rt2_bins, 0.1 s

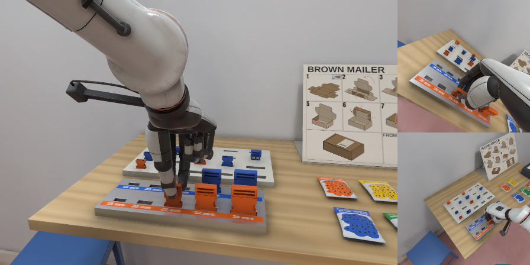R 479 -235 65, 5 -1 -100, 99 -11 5, 10, tips 21 50 176, 33 81 178, 8 80 178, -14 61 80, -32 59 72. Base. Camera 3 -318 318, 95 7 -30, 7 -100 -1

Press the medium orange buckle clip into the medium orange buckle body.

0 128 128 131 128 128 128 226 128 126 128 128 130 128 128 131 128 128 127 129 128 127 129 128 128 128
